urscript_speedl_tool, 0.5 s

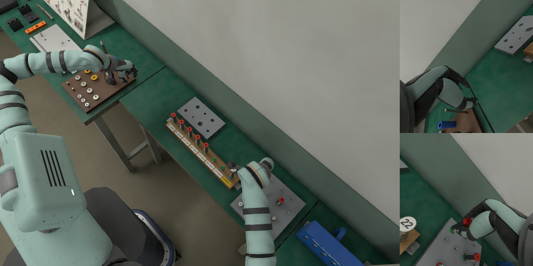R 206 901 310, 1 100 1, 73 -1 69, 5, tips 13 27 104, 14 52 105, 5 37 53. L -285 884 700, 0 100 0, -73 0 -68, 17, tips 13 -19 104, 13 -60 106, 5 -37 62. Base. Camera 1836, 0 89 45, 100 0 0

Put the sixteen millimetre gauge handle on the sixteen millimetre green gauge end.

speedl(in_tool([0.214, -0.072, -0.020, 0.00, 0.00, 0.00]), a=5) # right
rq_move(255) # right
set_thumb([0.000, 0.000, 0.000]) # right
set_index([0.000, 0.000, 0.000]) # right
set_middle([0.000, 0.000, 0.000]) # right
speedl(in_tool([-0.001, 0.000, 0.000, 0.00, 0.00, 0.00]), a=5) # left
rq_move(200) # left
set_thumb([0.000, 0.000, 0.000]) # left
set_index([0.000, 0.000, 0.000]) # left
set_middle([0.000, 0.000, 0.000]) # left
set_base([0.000, 0.000, 0.000])
